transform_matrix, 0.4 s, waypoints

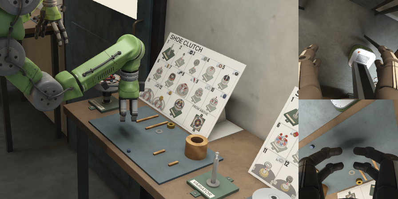R 439 -199 71, 0 1 -100, 47 88 1, 20, tips 19 -19 130, 18 18 130, -18 18 131, -18 -18 131. L 441 438 168, 0 0 -100, 34 -94 0, 126, tips 18 74 147, 18 -74 147, -18 -74 147, -18 74 147. Base. Camera -272 -1279 762, 54 72 -43, 82 -57 5
right matrix: -0.884 0.468 -0.001 0.439 0.468 0.884 0.009 -0.199 0.005 0.007 -1.000 0.071; gripper: 0.020; thumb: 0.019 -0.019 0.130; index: 0.018 0.018 0.130; middle: -0.018 0.018 0.131; ring: -0.018 -0.018 0.131
left matrix: 0.941 0.338 -0.003 0.441 0.338 -0.941 0.002 0.438 -0.002 -0.003 -1.000 0.168; gripper: 0.126; thumb: 0.018 0.074 0.147; index: 0.018 -0.074 0.147; middle: -0.018 -0.074 0.147; ring: -0.018 0.074 0.147
base: 0.000 0.000 0.000

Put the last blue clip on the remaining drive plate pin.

right matrix: -0.985 0.170 -0.004 0.401 0.170 0.985 -0.001 -0.304 0.004 -0.002 -1.000 0.027; thumb: 0.019 -0.018 0.130; middle: -0.018 0.019 0.131; ring: -0.018 -0.018 0.130
left matrix: 0.941 0.338 -0.003 0.442 0.338 -0.941 0.003 0.438 -0.002 -0.004 -1.000 0.168
